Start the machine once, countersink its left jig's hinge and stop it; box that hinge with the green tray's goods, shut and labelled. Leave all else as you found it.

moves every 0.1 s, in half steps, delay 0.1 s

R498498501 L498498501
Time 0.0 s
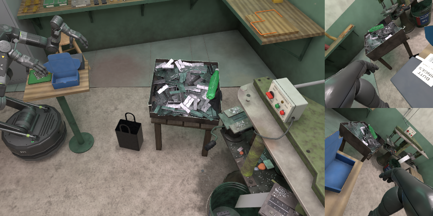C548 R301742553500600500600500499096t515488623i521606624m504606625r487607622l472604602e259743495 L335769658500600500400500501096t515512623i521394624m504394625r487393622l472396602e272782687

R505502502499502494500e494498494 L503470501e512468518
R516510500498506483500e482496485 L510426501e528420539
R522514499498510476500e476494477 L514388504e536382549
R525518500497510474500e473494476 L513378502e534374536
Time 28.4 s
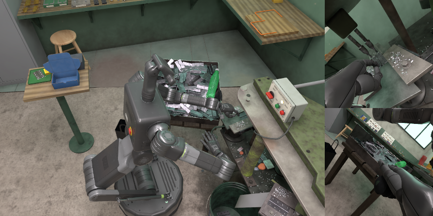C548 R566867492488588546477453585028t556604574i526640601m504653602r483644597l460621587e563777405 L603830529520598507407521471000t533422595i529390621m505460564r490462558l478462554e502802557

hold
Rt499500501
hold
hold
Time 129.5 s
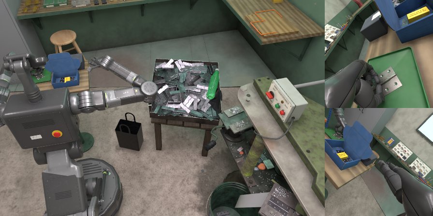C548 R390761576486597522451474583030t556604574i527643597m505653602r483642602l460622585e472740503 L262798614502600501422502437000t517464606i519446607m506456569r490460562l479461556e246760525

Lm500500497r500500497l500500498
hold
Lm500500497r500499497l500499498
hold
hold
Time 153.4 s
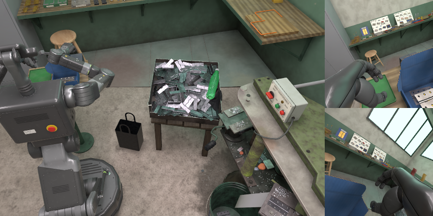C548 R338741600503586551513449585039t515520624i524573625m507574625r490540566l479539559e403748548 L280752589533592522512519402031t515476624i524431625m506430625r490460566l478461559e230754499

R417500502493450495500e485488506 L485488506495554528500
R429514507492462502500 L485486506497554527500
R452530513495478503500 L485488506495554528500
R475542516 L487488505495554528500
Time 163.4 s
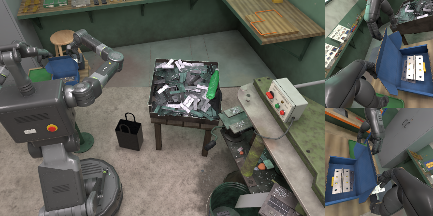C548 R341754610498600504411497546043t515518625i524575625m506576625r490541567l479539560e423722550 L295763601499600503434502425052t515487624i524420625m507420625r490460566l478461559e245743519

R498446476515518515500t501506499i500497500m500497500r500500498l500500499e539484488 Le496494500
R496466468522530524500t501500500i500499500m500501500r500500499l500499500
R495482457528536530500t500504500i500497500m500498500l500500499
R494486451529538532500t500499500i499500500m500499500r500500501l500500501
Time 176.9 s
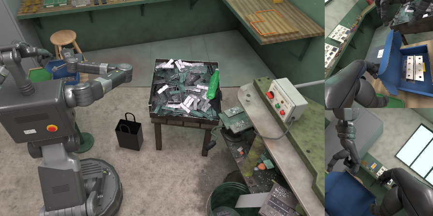C548 R336746593473581552457442569052t515513624i523580625m506581625r490540566l478539559e439730541 L295763601499600504434502425052t515487624i524420625m507420625r490460566l478461559e245743519

R514498550465456465500
R511502553465456465500
R509502554465456465500
R506506549467458466500
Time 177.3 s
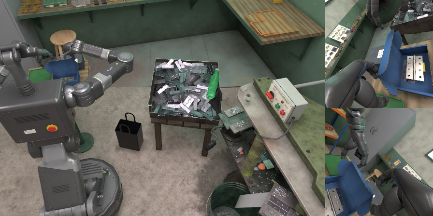C548 R340747602484596524427472563052t515513624i523580625m506581625r490540566l478539559e436715545 L295763601499600503434502425052t515487624i524420625m507420625r490460566l478461559e245742519

R504514541469460469500
R501530527478470476500
R499546514489484488500
R500562504
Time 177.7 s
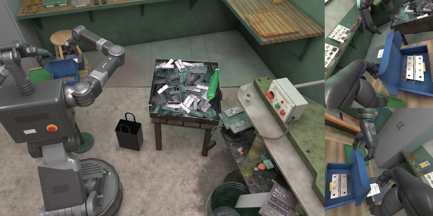C548 R341751609499600503412497547052t515513624i523580625m506581625r490540566l478539559e424714550 L295763601499600503434502425052t515487624i524420625m507420625r490460566l478461559e245742518

R500568500
R499554498
R498530496
hold
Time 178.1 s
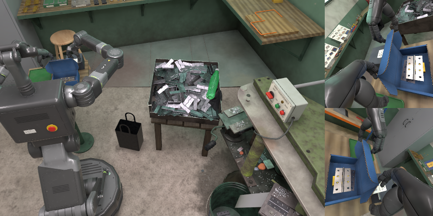C548 R341762609499600503411498546052t515513624i523580625m506581625r490540566l478539559e424719550 L295763601499600503434502425052t515487624i524420625m507420625r490460566l478461559e245742518

R499498498
hold
R499498498 L503498496
R489498492 L512498498
R478498489 L522498499502500499500
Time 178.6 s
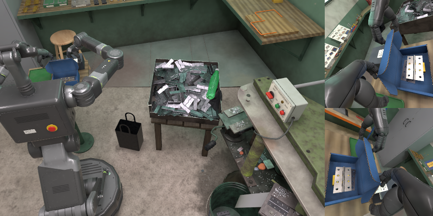C548 R341763609499600503411498546052t515513624i523580625m506581625r490540566l478539559e424719550 L295763601499600504434502425052t515487624i524420625m507420625r490460566l478461559e245742519

R470496487503498501500 L530498500503500501500
R470496487504498500500 L531498499504500500500
R472498481507500501500 L534498495507500501500
R474500478510500501500 L532500492510500501500
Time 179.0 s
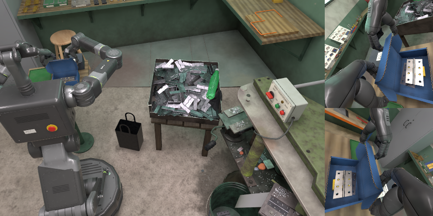C548 R335763608499600505411497546053t515513624i523580625m506581625r490540566l478539559e422719551 L301763601499600505434503425052t515487624i524420625m507420625r490460566l478461559e247743520

R487504473521500505500 L523504480521500505500
R498508467532500508500e543506483 L516510471532500508500
R507512462539500508500e552512478 L508514464539498508500
R505510463539500508500e546516479 L508512464539500508500
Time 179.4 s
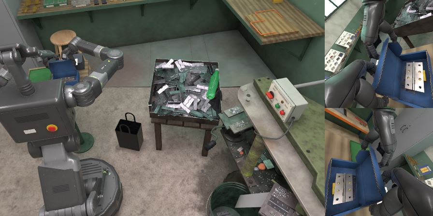C548 R333764603496598521411487545053t514512624i523580625m506581625r490540566l478539559e428720548 L305764598495598521434513426053t514488624i524420625m506420625r490460566l478461559e243749514

R503508473526500506500t501502500 L504508475525500504500t501498500
Rt502502500
Ri501500500 L500498500502500499500t502498500
hold
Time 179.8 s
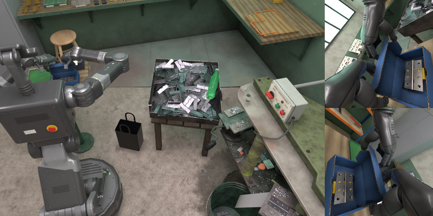C548 R334765600493593535412478542053t514513624i523580625m506581625r490540566l478539559e432722546 L305765595493593535433522429053t514487624i524420625m506420625r490460566l478461559e241753510

hold
hold
hold
R501506486515500503500 L502506487515500503500
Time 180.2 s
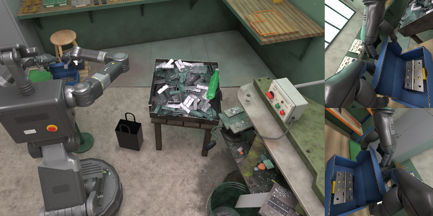C548 R334765600493593535412478542053t515513624i524580625m506581625r490540566l478539559e432722546 L305766595493593535433522429053t515487624i524420625m506420625r490460566l478461559e241753510

R504512475531500506500t502502500 L504516477531500506500t501498500
R508518464541500507500 L506522469542500509500
R506516465541500507500 L507520471542500509500t501497501
R505520468542500509500t501502500i500499500 L507524476542500509500
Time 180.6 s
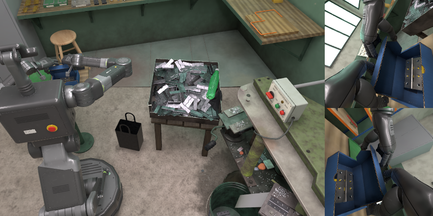C548 R334768595489581558413464535053t516513624i524581625m506581625r490540566l478539559e437732542 L306769591489580558432536437052t515487625i524420625m506420625r490460566l478461559e238761501

R505524472542500509500 L505530479541500507500
R503526473542500509500 L504530482541500507500t501498500
R504526475542500509500t500502500 L502528483542500509500
R504526477539500508500e508572452 L503526485539500508500
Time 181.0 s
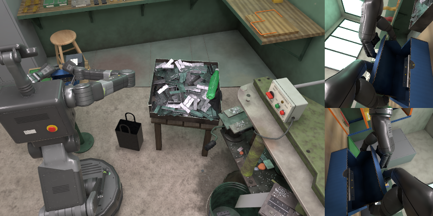C548 R335772591486565575415453525052t516513624i524581625m506581625r490540566l478539559e440747534 L306773589486564576430547447051t515486625i524420625m506420625r490460566l478461559e240772489

R505524479536500508500e505564456 L502528487536500508500t501499499
R502516487525500504500e501540470 L501524493523500505500
R501508493e500522484 L500522496
hold
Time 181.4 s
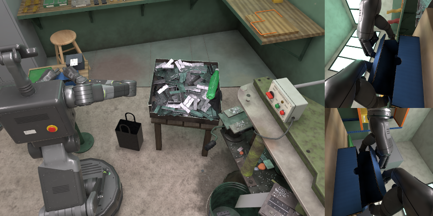C548 R336775589484550585417446516052t515514624i524580625m506581625r490540566l478539559e440756527 L307777587484549585428553455051t515486624i524419625m506420625r490460566l478461559e244780479

L498508501t501500500
Rt500501500 Li500501501
hold
hold
Lt502501501i501502500
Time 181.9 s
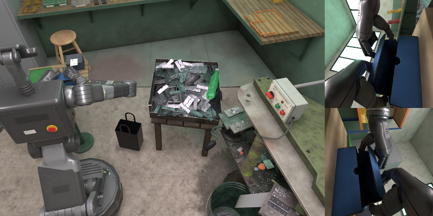C548 R336775589484550585417446516052t515513624i524580625m506581625r490540566l478539559e440756527 L307778587484549586428554456051t514485624i523419626m506420625r490460566l478461559e245780479

Lt503502501
R498500501
R496500502
Li500502499
Lt503503500
hold
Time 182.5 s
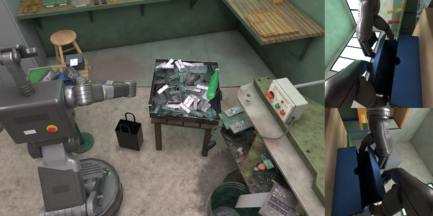C548 R335775589484550585417447516052t515513624i524580625m506581625r490540566l478539559e440756527 L307777587484549586428554456051t514485624i524420625m506420625r490460566l478461559e245780479

Lt504503500i500502500
R507490492t500501500i500495500m500495500
R522474474t501500500 Lt504504500
R532458459t500501500i499500500m501499500
R535454451t500506500i499499500m501500500l501500500
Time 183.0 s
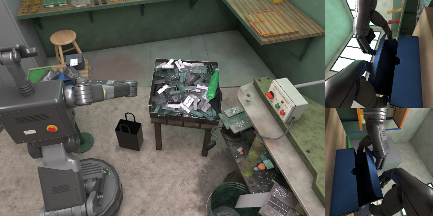C548 R339771585484550585417446516048t515513624i524576625m506576625r490540566l478539559e444754526 L307777587484549586428554456051t514486624i524420625m506420625r490460566l478461559e245780479

R521454452498502501500t500511499i500496500m500497500r500500497l501500498 Lt504504501
R504458457495504503500t500504500i500498500m500498500r500500501l501500500
R490466469487512509500t500503500i500498500m500497500r500500501
R485478485476522518500t500497500i500501500m500501500e465514524
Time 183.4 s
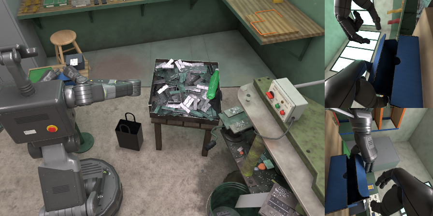C548 R341763577485553584419445520039t515521624i523574625m506574625r490540566l479539559e447751525 L307777587484549586428554456051t515486624i524420625m506420625r490460566l478461559e245780479

R485486497466530526500t500498500m500501500 Lt505505500
R484488504463532527500
R482490505463532527500 Li501501501
R482490508463534527500
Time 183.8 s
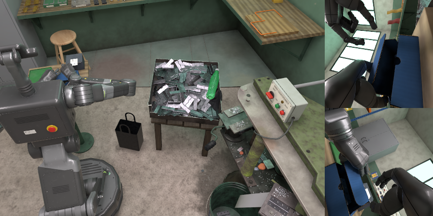C548 R338761576490569572437440549041t515519624i523575625m506575625r490540566l479539559e437756530 L307777587484549586428553456051t515486624i524420625m506420625r490460566l478461559e245780479

R481490511464534526500 L498506501
R481490511464534526500
R481490511463532527500 Lt505505501
R481490511463532527500e432514517 Li500502499
